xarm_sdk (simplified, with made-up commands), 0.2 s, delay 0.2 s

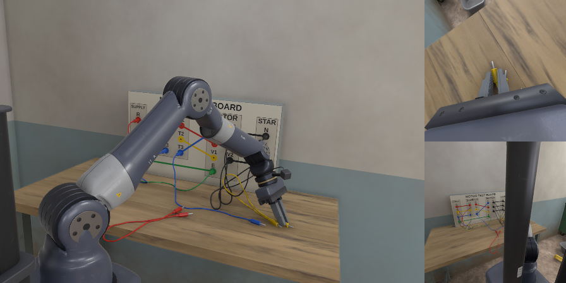R 526 -379 17, -14 -48 -87, -96 27 0, 12. Base. Camera -459 -458 503, 92 30 -25, 32 -94 5
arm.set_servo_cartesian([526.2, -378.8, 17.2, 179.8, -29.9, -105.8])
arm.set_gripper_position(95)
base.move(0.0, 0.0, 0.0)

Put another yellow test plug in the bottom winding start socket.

arm.set_servo_cartesian([523.9, -378.4, 32.2, 180.0, -29.8, -105.9])
arm.set_gripper_position(2)
